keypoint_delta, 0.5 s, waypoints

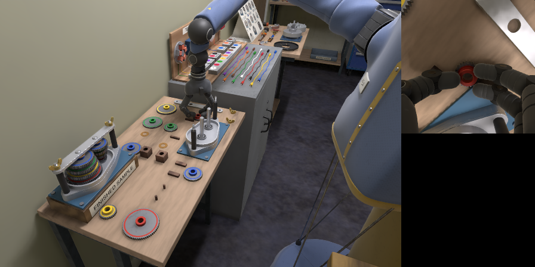R -11 640 1028, -1 100 0, 95 1 30, 17, tips 0 -22 159, 15 17 160, -15 18 160. Base. Camera 656, 0 58 81, 100 0 0

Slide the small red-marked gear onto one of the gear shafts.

R500466500513500505485499496t500509495i500494496m500493497 B500500500
